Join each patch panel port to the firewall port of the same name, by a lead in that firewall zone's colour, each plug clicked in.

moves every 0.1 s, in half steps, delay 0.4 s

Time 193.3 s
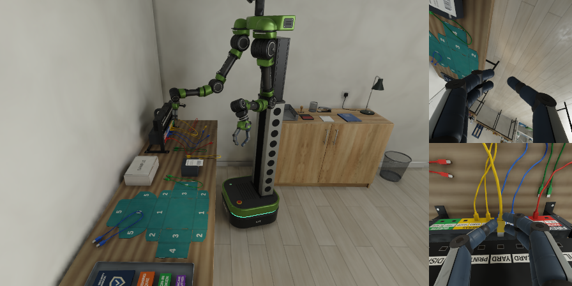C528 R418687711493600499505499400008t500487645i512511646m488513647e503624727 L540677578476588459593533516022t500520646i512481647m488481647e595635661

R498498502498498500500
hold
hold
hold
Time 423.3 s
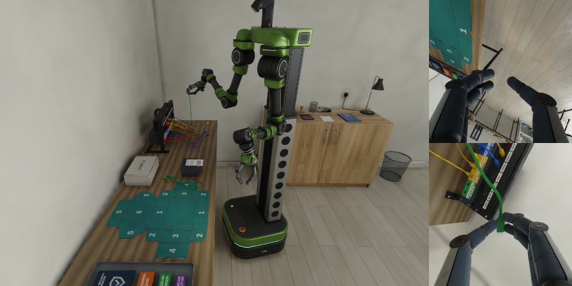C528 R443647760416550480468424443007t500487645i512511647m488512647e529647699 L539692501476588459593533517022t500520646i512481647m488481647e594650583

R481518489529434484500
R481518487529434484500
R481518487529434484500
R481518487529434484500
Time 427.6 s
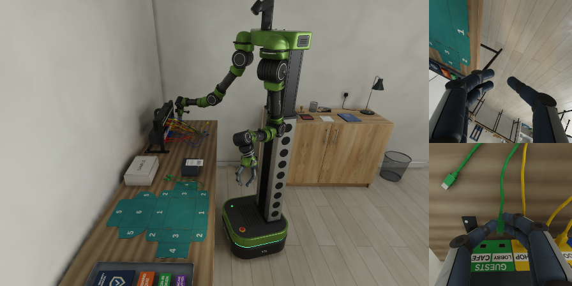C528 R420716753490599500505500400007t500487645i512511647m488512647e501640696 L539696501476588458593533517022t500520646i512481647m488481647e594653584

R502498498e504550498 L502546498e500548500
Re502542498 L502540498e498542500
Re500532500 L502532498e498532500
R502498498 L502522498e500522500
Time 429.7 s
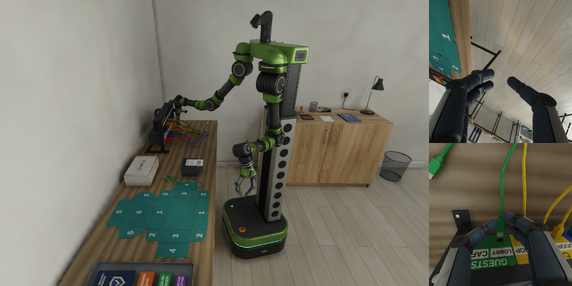C528 R414716754490599488511489401007t500487645i512511647m488512647e497652700 L539712501476588458593533517022t500520646i512481647m488481647e594670584

R496496498500498500500
R490496497500498498500
R486496499
R486496499
R488496499
R490496499
R492496499
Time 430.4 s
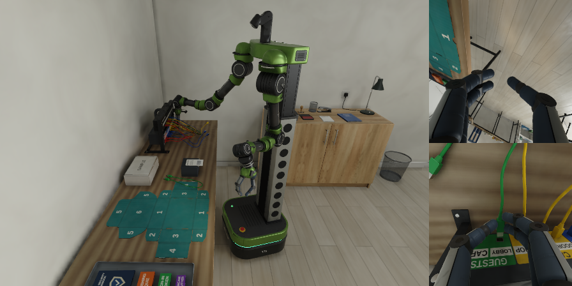C528 R414716754491599488512489401007t500487645i512511647m488512647e496652700 L539712501476588459593533517022t500520646i512481647m488481647e594670584

R492496499500500504500
R492498499
R490498499502500506500
R490496499
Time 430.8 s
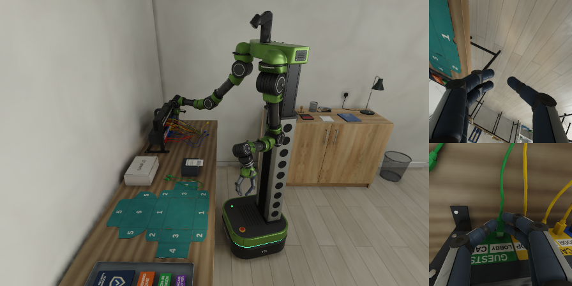C528 R411716754491599488512489401007t500487645i512511647m488512647e493649701 L539712501476588459593533517022t500520646i512481647m488481647e594670584

R490496497
R492496499
hold
hold
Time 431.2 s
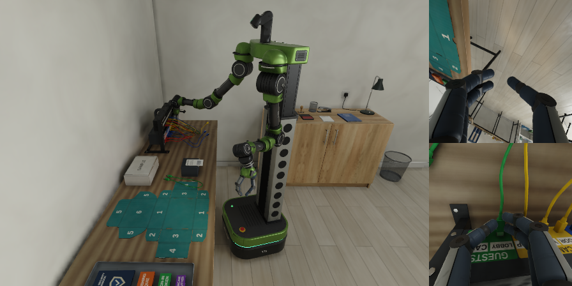C528 R410716754490599488512489401007t500487645i512511647m488512647e493649702 L539712501476588459593533517022t500520646i512481647m488481647e594670584

hold
R492498497500500506500t500510496i500492497m500490496
R490500499499500510500t500512495i500490496m500488495
R486500499
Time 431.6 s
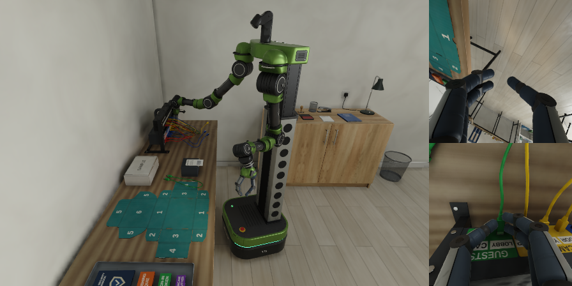C528 R410716754489599488512489401007t500487645i512511647m488512647e492648702 L539712501476588459593533517022t500520646i512481647m488481647e594670584

R482498499
R480498499 L500500500
R476498498
R472498498
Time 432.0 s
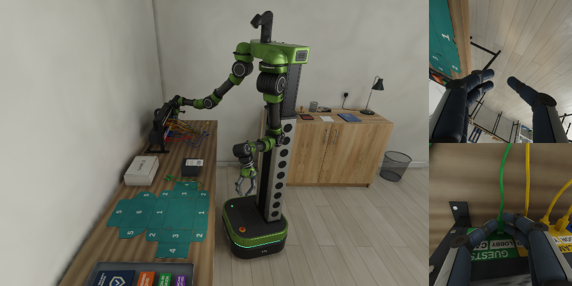C528 R409716754487598488513489401007t500487645i512511647m488512647e493649702 L539712501476588459593533517022t500520646i512481647m488481647e594670583

R472498498
R472498498
hold
hold
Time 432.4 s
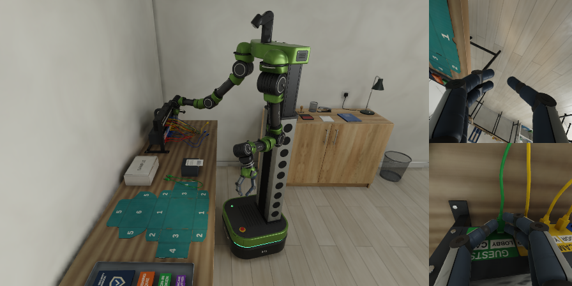C528 R409716754487598488513489401007t500488645i512511647m488512647e493648702 L540712501476588459593533517022t500520646i512481647m488481647e594670584

hold
hold
R490500497
R500500498
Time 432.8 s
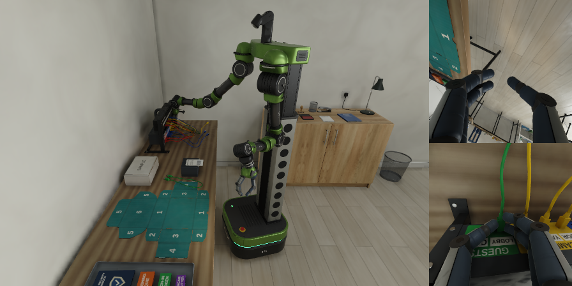C528 R408716754487598488513489401007t500488645i512512647m488512647e491647702 L540712501476588459593533517022t500520646i512481647m488481647e594670584

R502500498t500507497i500494497m500492496
Rt500499499i500501499m500501498
Rt500493501i500507500m500506499
Rt500492501i500508501m500507500
R500498498500500502500t500493501i500507501m500507500
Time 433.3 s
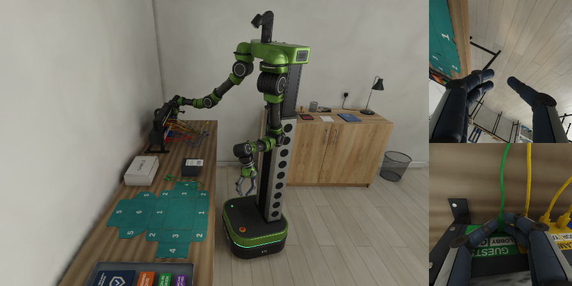C528 R408716754486598488513489401007t500488645i512512647m488512647e492648702 L540712501476588459593533517022t500520646i512481647m488481647e594670584

Rt500497500i500503500
Rm500505501
Rt500501500i500499500
R502498498m500501501
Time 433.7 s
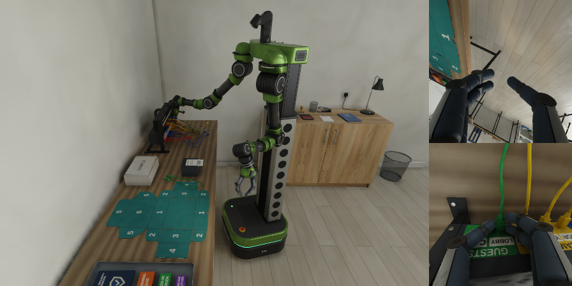C528 R407716753485598488513490401017t500482645i512517646m488516646e493649701 L539712501476588458593533517022t500520646i512481647m488481647e594670584

Rm500498500
hold
hold
R514476501500504500500
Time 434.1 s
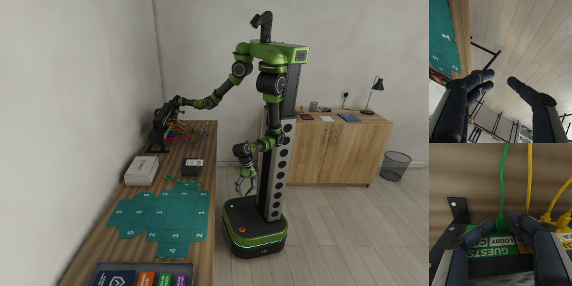C528 R408716754485598488513490401024t500480645i512519647m488522647e493649701 L539712501476588458593533517022t500520646i512481647m488481647e594670584

R524458504500508500500
R534446504498518496500
R538448505496530494500
R538454503495540492500
R538464503495546492500
R540474503497548492500
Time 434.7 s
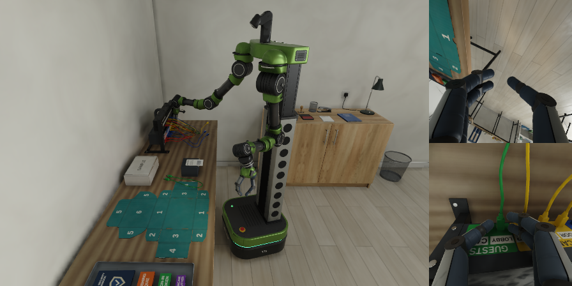C528 R409714754485598488511490401022t500480645i512519647m488520647e494650701 L539712501476588458593533517022t500520646i512481647m488481647e594670584

R542480505497550492500
R544486507499550490500
R543490511501550490500
R541492513505550490500
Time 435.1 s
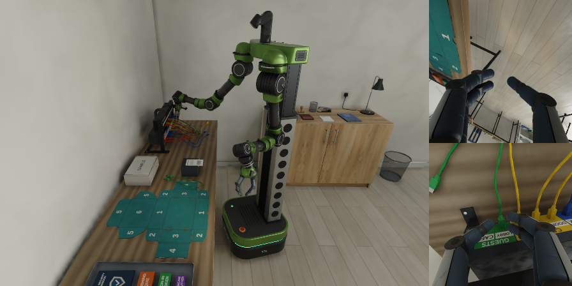C528 R415707755486598488492487401022t500480645i512519647m488520647e496651701 L539712501476588459593533517022t500520646i512481647m488481647e594670584

R541496515507550492500
R541496515507550492500
R539496515509548493500
R537496515509546493500
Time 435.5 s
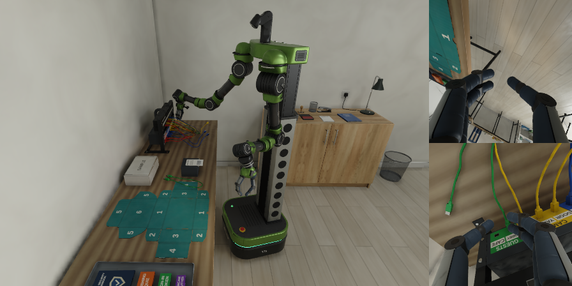C528 R421704756488599491465487407022t500480645i512519647m488520647e496651701 L539712501476588459593533517022t500520646i512481647m488481647e594670584

R533498512509542493500
R529498512508536495500
R523498510508530495500
R516498505506520496500
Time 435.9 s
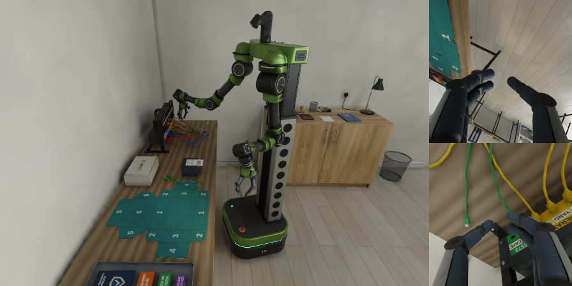C528 R427704759490599498441492420022t500480645i512519647m488520647e496651702 L539712501476588459593533517022t500520646i512481647m488481647e594670584

R510498503
hold
hold
hold
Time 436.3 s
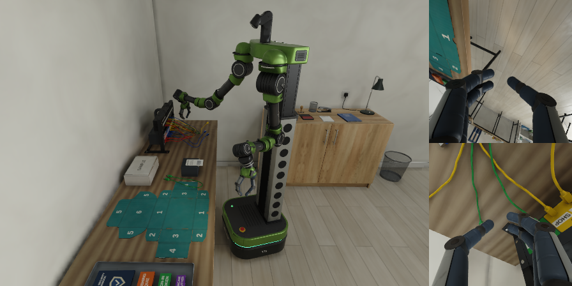C528 R432704761494600504425498434022t500480645i512519647m488520647e496651702 L539712501476588459593533517022t500520646i512481647m488481647e594670584

B500499500
B498491500
B494478500
R502500502 B490463500
B487454500
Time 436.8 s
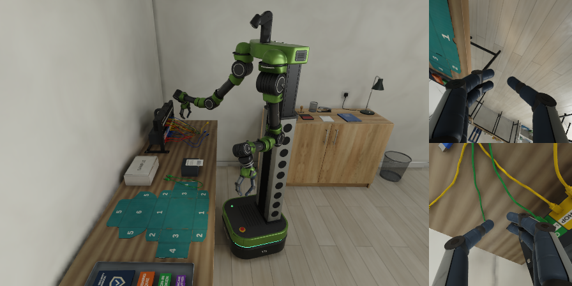C528 R433704762495600506422500438022t500480645i512519647m488520647e496650703 L539712501476588459593533517022t500520646i512481647m488481647e594670584

B487452500
B489458500
B492470500
B496486500
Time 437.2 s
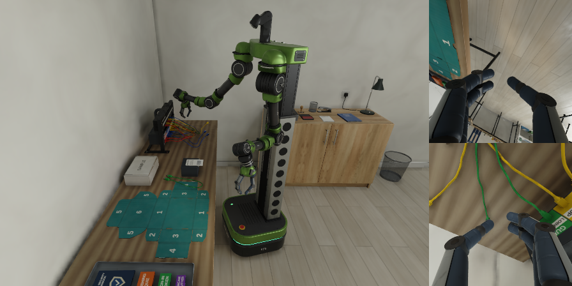C528 R433703768495600507422500438022t500480645i512519647m488520647e496650711 L539713508476588459593533517022t500520646i512481647m488481647e595670592

hold
hold
hold
hold
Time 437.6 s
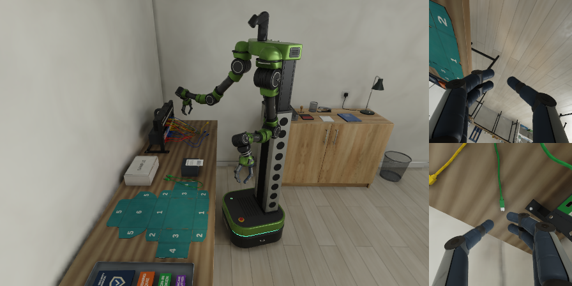C528 R433705790495600505422499438022t500480645i512519647m488520647e496650729 L540711529476587458593533517022t500520646i512481647m488481647e595670610

hold
hold
hold
hold
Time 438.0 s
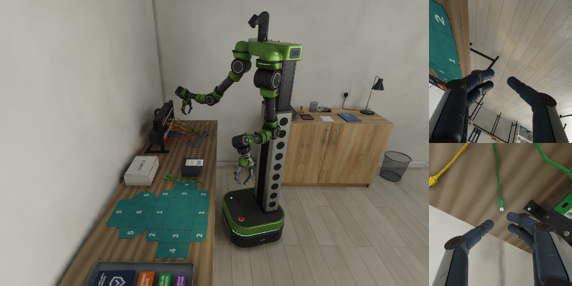C528 R433703787495600506422500438022t500480645i512519647m488520647e496651729 L540712527476588459593533517022t500520646i512481647m488481647e595670610

hold
hold
hold
hold
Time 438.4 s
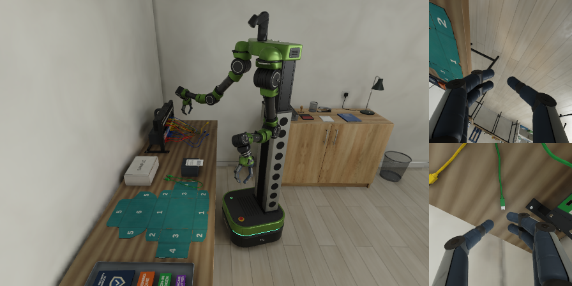C528 R433704789495600506422500438022t500480645i512519647m488520647e496650730 L540711529476588458593533517022t500520646i512481647m488481647e595670611

R502520498
R502542496
R502564496
R500572496
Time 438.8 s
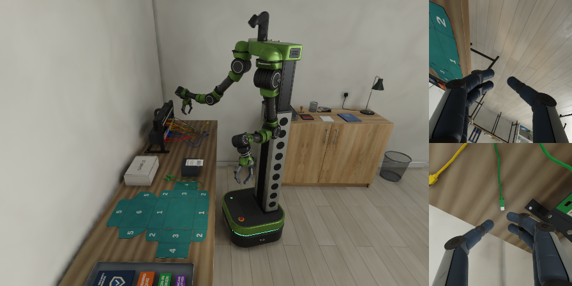C528 R433704788495600506422500438022t500480645i512519647m488520647e496650730 L540712528476588459593533517022t500520646i512481647m488481647e595670611

R500568498500500500500
R502558498
R502536498
R502518498
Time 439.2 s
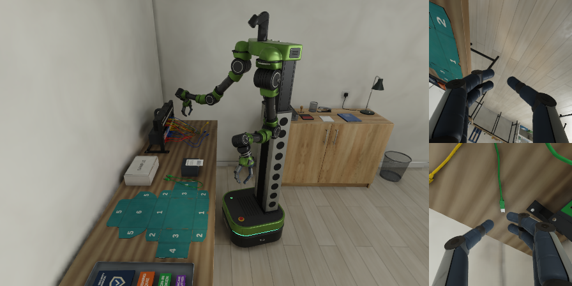C528 R433709788495600506422500438022t500480645i512519647m488520647e496650730 L540712528476588459593533517022t500520646i512481647m488481647e595670611

hold
hold
hold
hold
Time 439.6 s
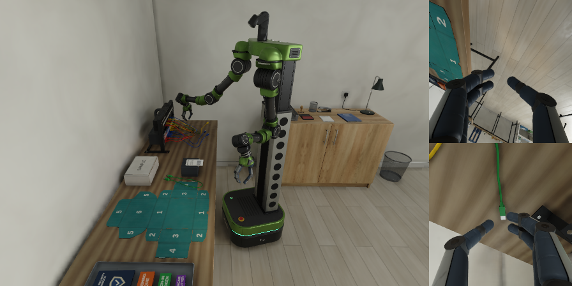C528 R433720788496600506422500438022t500480645i512519647m488520647e495649730 L540712528476588458593533517022t500520646i512481647m488481647e595670611

hold
R502516494498498502500
R501534492498496504500
R501550490496496504500
R501554492498498504500
R500548494
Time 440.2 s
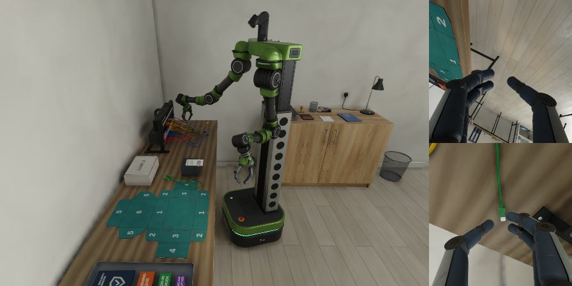C528 R433721788495600506422500438022t500480645i512519647m488520647e495649730 L540712528476588458593533517022t500520646i512481647m488481647e595670611

R502540496
R502526498500500502500
hold
hold
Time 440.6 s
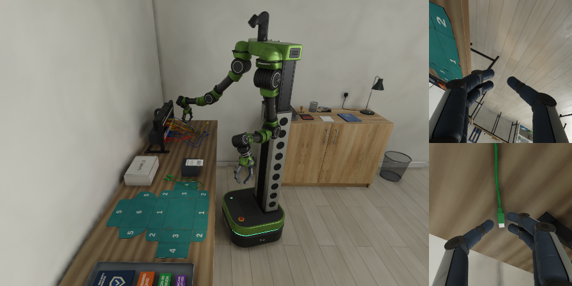C528 R433727787494600504423498436022t500480645i512519647m488520647e494648731 L540712528476588459593533517022t500520646i512481647m488481647e595670611

hold
Rt500504500i500496500m500495500
Rt500505500i500495500
Rt500505500i500495500m500494500
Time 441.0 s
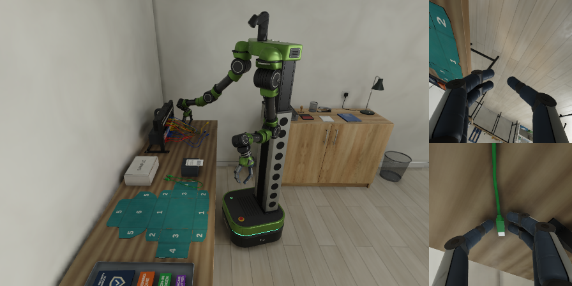C528 R433733787493600504423497436022t500480645i512519647m488520647e493647732 L540712528476588459593533517022t500520646i512481647m488481647e595670611

Rt500505500i500495500m500494500
Rt500505500i500495500m500494500
Rt500500499i500495500m500499500
Rt500501500i500499500m500498499
Rt500505498i500498499m500495498
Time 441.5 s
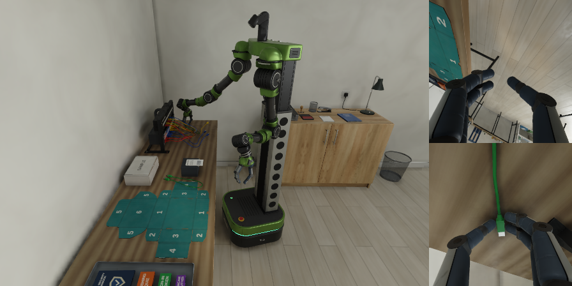C528 R433733787493600504423497436014t500484645i512515647m488515647e493647732 L540712528476588459593533517022t500520646i512481647m488481647e595670611

Rt500509497i500496498m500493497
Rt500510496i500494497m500492497
Rm500492497
hold
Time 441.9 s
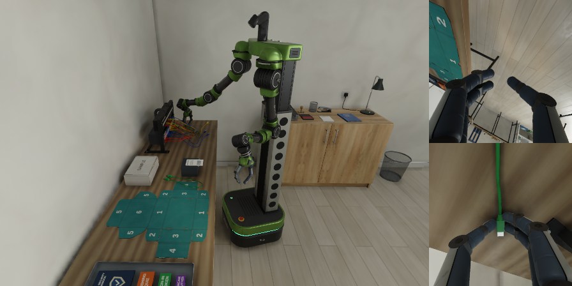C528 R433733787493600504423497436010t500485646i512511647m488513647e493647732 L540712528476588459593533517022t500520646i512481647m488481647e595670611

hold
R502480498500498500500i500494498
R502458498500496500500
R502430498500490500500
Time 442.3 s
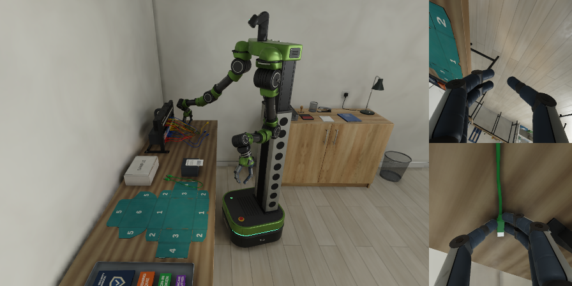C528 R433733787493600504423497436008t500487645i512511646m488512647e493647732 L540712528476588458593533517022t500520646i512481647m488481647e595670611

R502406498500484502500
R502386494498476502500
R503372490498470502500
R501364484498466500500
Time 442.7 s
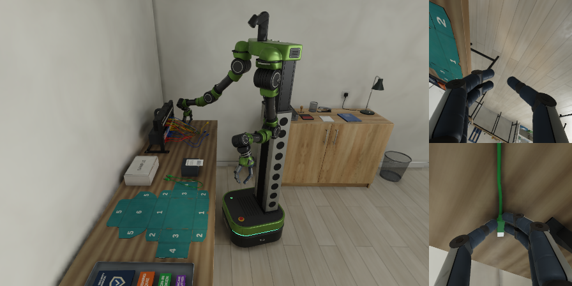C528 R433731787493600503423497436008t500487645i512511646m488512647e494648731 L540712528476588458593533517022t500520646i512481647m488481647e595670611

R502362476500464500500
R500366464500462500500
R498372448500460500500
R495392423500458500500
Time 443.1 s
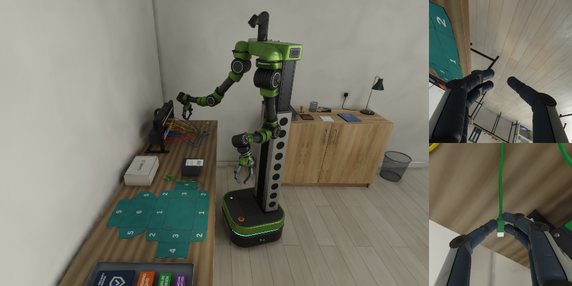C528 R433715786492600502431496428008t500487645i512511646m488512647e499653728 L540712528476588458593533517022t500520646i512481647m488481647e595670611

R493418401502458498500
R490448381502460498500
R489472369502462498500
R487488363502462500500
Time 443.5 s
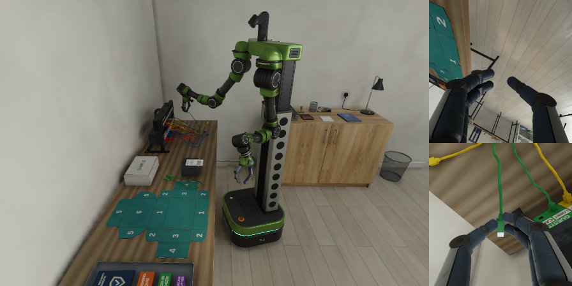C528 R432694782491600500447495415007t500487645i512511647m488512647e501656725 L540712528476588458593533517022t500520646i512481647m488481647e595670611

R487494361502464500500
R487496363502464500500
R487498369502466498500
R477506390502468498500
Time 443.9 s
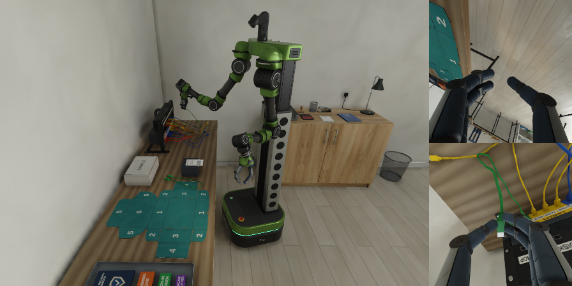C528 R430683765492600500467497405007t500487645i512511647m488512647e503659717 L540712528476588458593533517022t500520646i512481647m488481647e595670611

R466514417502470498500
R457522449502476500500
R456524475500480500500
R468518492
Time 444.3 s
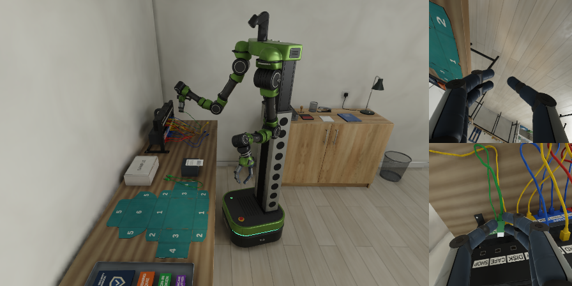C528 R428682743492600500487499401007t500487645i512511647m488512647e506663708 L540712528476588459593533517022t500520646i512481647m488481647e595670611

hold
hold
hold
hold
